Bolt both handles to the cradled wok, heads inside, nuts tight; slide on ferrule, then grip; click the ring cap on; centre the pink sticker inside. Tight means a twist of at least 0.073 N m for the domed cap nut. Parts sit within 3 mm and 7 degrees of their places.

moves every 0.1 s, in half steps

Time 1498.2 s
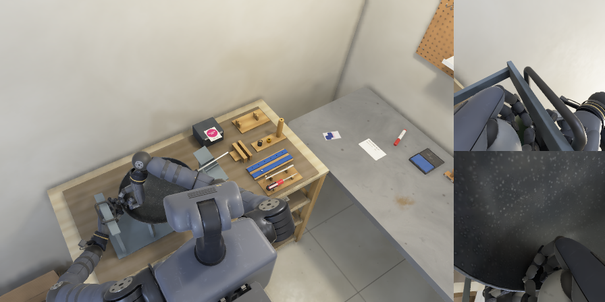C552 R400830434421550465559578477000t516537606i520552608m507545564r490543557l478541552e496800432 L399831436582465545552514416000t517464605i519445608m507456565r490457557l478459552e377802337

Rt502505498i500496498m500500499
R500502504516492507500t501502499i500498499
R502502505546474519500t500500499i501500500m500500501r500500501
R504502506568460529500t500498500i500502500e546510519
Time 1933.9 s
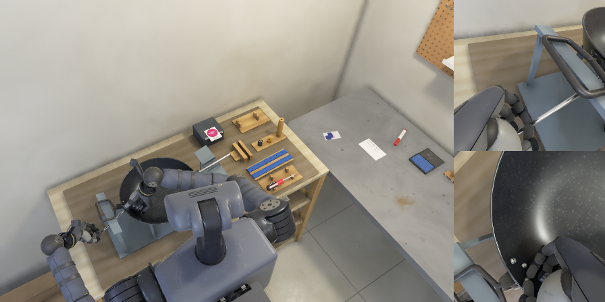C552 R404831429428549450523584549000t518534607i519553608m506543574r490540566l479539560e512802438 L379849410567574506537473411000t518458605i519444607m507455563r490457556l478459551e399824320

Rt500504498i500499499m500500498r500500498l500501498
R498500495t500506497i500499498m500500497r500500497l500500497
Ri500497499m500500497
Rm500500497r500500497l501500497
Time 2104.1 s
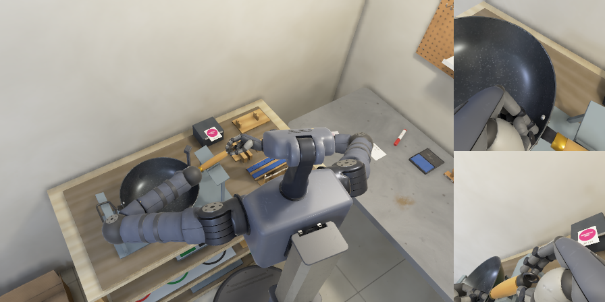C552 R507818494417521449448500585016t515531625i525562626m506562625r490543556l478542551e634789480 L467827468541575552590459488000t521456580i517453624m506456574r490460566l478461560e415778382

hold
R496500498 Li500499500
hold
Li500498501
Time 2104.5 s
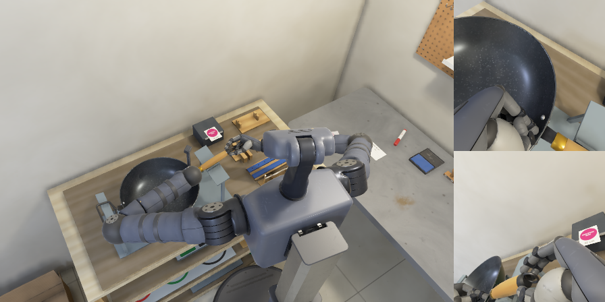C552 R506818494417521449448500585016t515531625i525562626m506562625r490543556l478542551e633789480 L467827468541575552590459488000t521456580i518453624m506456574r490460566l478461560e415778382

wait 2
Rt501509498i499495499m500497499
Rt500499500i500499500m500499500
Rt500499500i500501500m500501500 Li499498500
Rt500498500i500503500m500503500
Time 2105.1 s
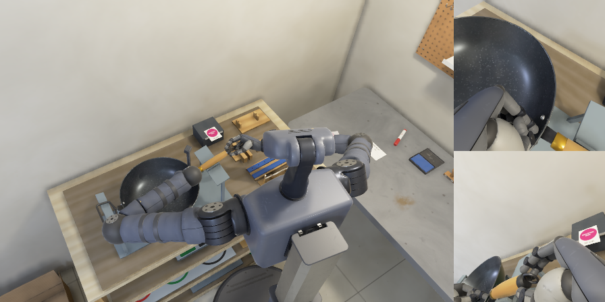C552 R506818494417521449448500585019t515529625i525563626m506563626r490543556l478542551e633789480 L467827468541575552590459488000t521456580i517453624m506456574r490460566l478461560e415778382

R499500497t500497500i500504500m500504500
Rt500493500i500507500m500507500r500499502l500499501 Li499497501
Rt500495500r500497503l501498505 Li499496501
Ri499503499r500498506l500499503
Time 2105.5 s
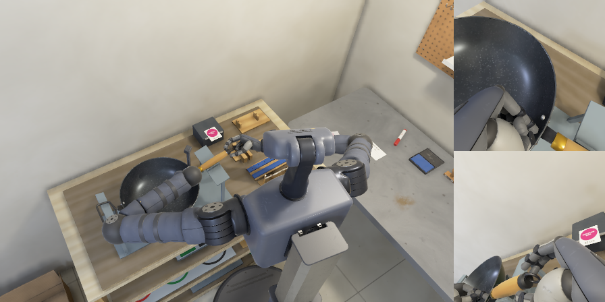C552 R506818493417521449448500585031t515523625i525570626m506570626r490541557l478541553e633789480 L467827468541575552590459488000t521456580i517452625m506456574r490460566l478461560e415778382

Rr500499504l501499505
Rm501500500l501499504 Li499496501
Rr500500502
Rr500500502l500499502
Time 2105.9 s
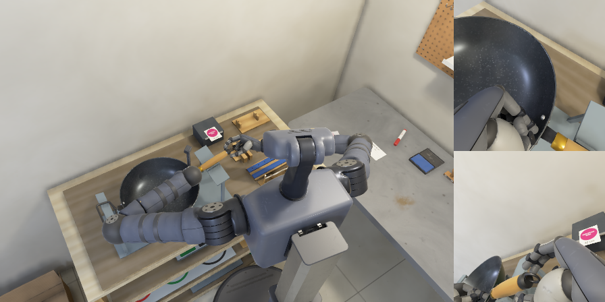C552 R506818493417521449448500585032t515523625i524570625m507571626r490540562l479539558e633789480 L467827468541575552590459488000t521456580i517452625m506456574r490460566l478461560e415778382

Rr500500502 Li499496501
Rr500500502l500500501
Rr500500502 Li499496501
R504498502r500500502
R506498505 Li499496501
R512496508
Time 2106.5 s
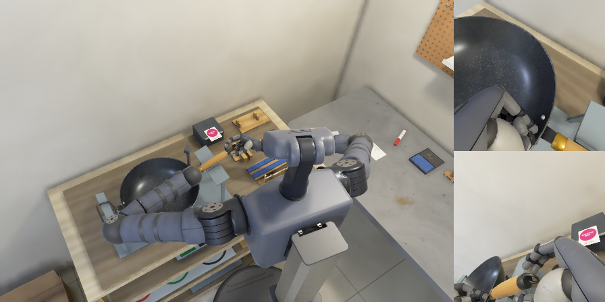C552 R507818494417521449448500585032t515523625i524570625m507571626r490540566l478539559e634789480 L467827468541575552590459488000t521456580i517451625m506456574r490460566l478461560e415778382

R517494510
R523494513
R529492518
R533490519500506500500
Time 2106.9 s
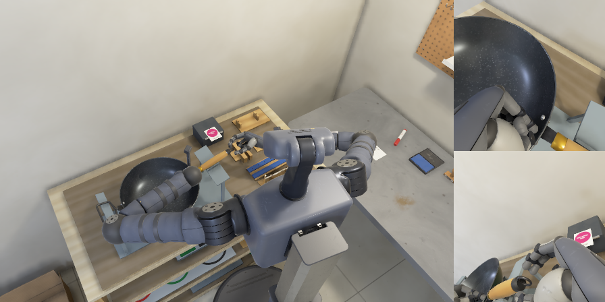C552 R512817497417521449448500585032t515523625i524570625m507571626r490540566l479539559e637785480 L467827468541575552590459488000t521456580i517451625m506456574r490460566l478461560e415778382

R535492516502516501500
R531494509505524502500 Li500499500
R528496506507530503500
R524496504508532501500
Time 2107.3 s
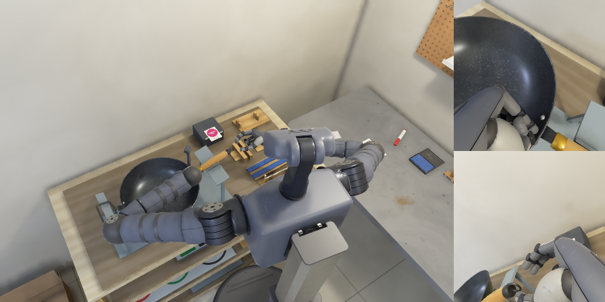C552 R518815500409521464462496593032t515523625i524570625m507571626r490540566l479539559e644794469 L467827468541575552590459488000t521456580i517453624m506456574r490460566l478461560e415778382

R520498505506528501500 Li499497501
R515498507504520502500
R507500503501510503500
R502500501501504503500 Li500501500
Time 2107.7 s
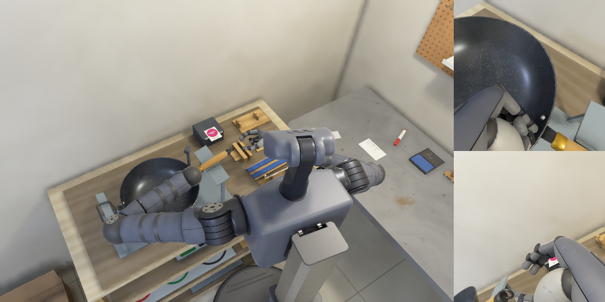C552 R521815502405522479477493597032t515523625i524570625m507571626r490540566l479539559e645806456 L467827468541575552590459488000t521456580i517450625m506456574r490460566l478461560e415778382

hold
R498500499500500500500
hold
Rt501501500i500502501 Li500501500
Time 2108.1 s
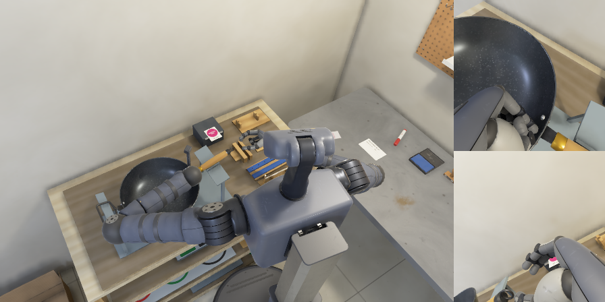C552 R521815502405522479477492597032t515523625i524570625m507571626r490540566l479539559e645807455 L467827468541575552590459488000t521456580i517452625m506456574r490460566l478461560e415778382

Rt520510499i501516501m500507502r500500502
Rt544529489i502537496m500527504r499503524l501498508
Rt550548473i503558481m499559494r495536552l495513535
Rt530559459i502553474m498568478r493589539l485551543
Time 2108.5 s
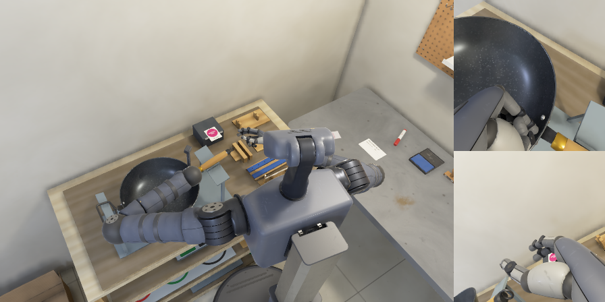C552 R521815502405522479477493597044t566559608i526620616m506615627r487556609l478543584e645807455 L467827468541575552590459488000t521456580i517453624m506456574r490460566l478461560e415778382

Rt496556459i500530481m498551474r494595509l479577520
Rt486536472i500511491r497567480l483566493
Rt493511491i499503496m499503497r500515491l494530487
Rt500495505i495488511m499485512r500499500l501509493 Li500499500
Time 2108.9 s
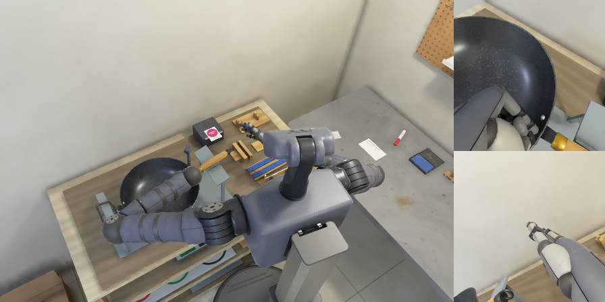C552 R521815502405522479477493597027t560602575i526639602m504649607r483637605l458616592e645807455 L467827468541575552590459488000t521456580i517453624m506456574r490460566l478461560e415778382

Rt496482512i491457525m499445521r501471515l503493505
Rt485470513i492425525m500408496r504425504l509454512
Rt473460505i496428512m502416461r507410467l516426489
Rt469459496i499456500m503452450r506437450l514437465 Li499497501
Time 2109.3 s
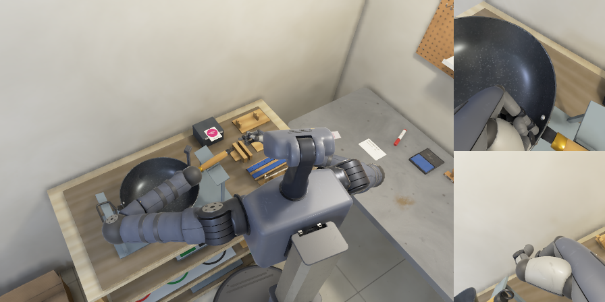C552 R521815502405522479477493597000t539566588i517563628m505549594r489547595l467551594e645807455 L467827468541575552590459488000t521456580i518454624m506456574r490460566l478461560e415778382

Rt477472493i500483497l515471461
Rt488488495i500495499l505495480 Li499497501
Rt495497496i500496499m500499497r500500494l501499494
Rt498498498i500496499r500501496l500500495 Li500498501
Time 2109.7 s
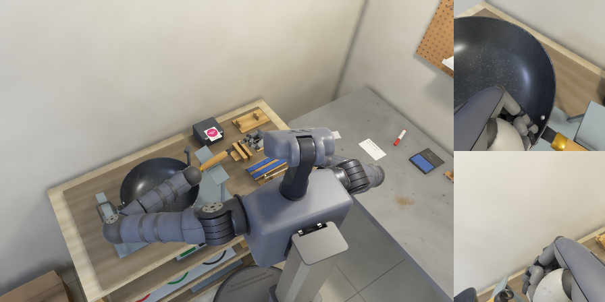C552 R521815502405522479477493597000t523546582i517551626m506543575r490540568l478538563e645807455 L467827468541575552590459488000t521456580i517451625m506456574r490460566l478461560e415778382

R496500498
R492502494t499499499e495504502 Li500499500
R484504491e489508500 Li500501500
R483504490e486514496 Li500499500
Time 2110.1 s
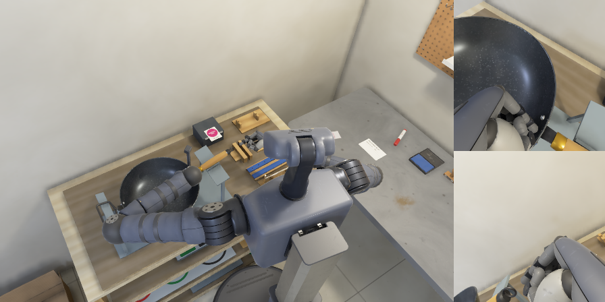C552 R519815500405522479477493597000t521544581i517548625m506543575r490540566l478538560e644808456 L467827468541575552590459488000t521456580i517451625m506456574r490460566l478461560e415778382

R486504492e487514494 Li500501500
R490504493e491512496 Li500499500
R490502493e493508497
R492502494e493506497 Li500502499
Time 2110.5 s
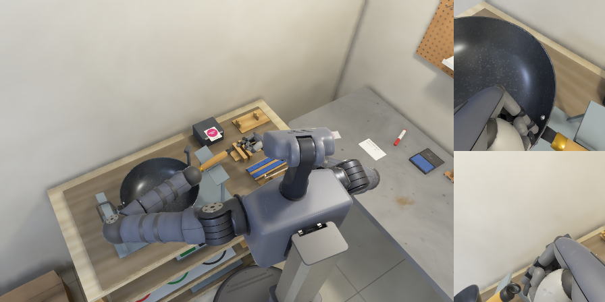C552 R516816499405522479477493597000t521544581i517548625m506543575r490540566l478538560e641810455 L467827468541575552590459488000t521456580i517453624m506456574r490460566l478461560e415778382

R495500496e495504498 Li500499500
R496500498e498504499
Re497502501
hold
Li499497501
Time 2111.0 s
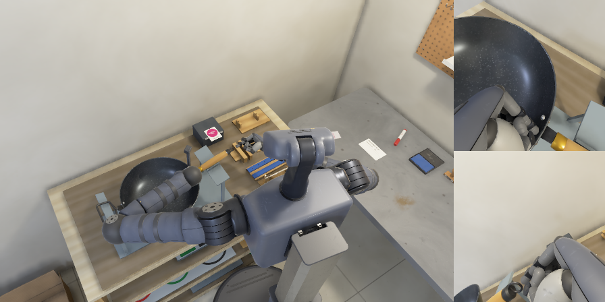C552 R515816498405522479477493597000t521544581i517548625m506543575r490540566l478538560e641811454 L467827468541575552590459488000t521456580i518454624m506456574r490460566l478461560e415778382

hold
R500500500 L500500500i499497501
R496502498 L497500501502498501500
R495502498 L497500503502496501500
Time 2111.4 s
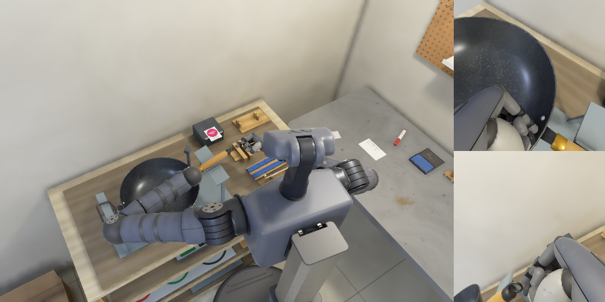C552 R515817498405522479477493597000t521544581i517548625m506543575r490540566l478538560e640811454 L466827468540575553591459488000t521456580i517451625m506456574r490460566l478461560e415778382

R495502498 L497500503i500501500
R495502498 L498500504
hold
R496500498 L502500501
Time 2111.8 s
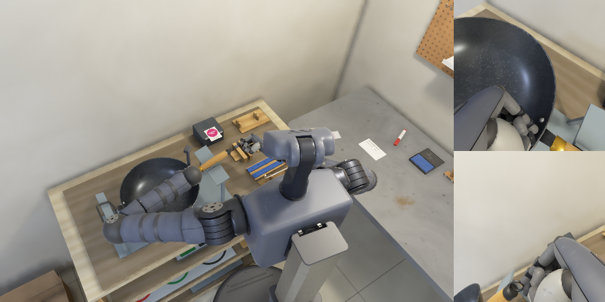C552 R514817498405522479477493597000t521544581i517548625m506543575r490540566l478538560e639812454 L466827469540575553591459489000t521456580i517452625m506456574r490460566l478461560e415778382

R496500498 L504500502
R497500497 L504500502
R497502497 L503500503
R495502498 L506498505
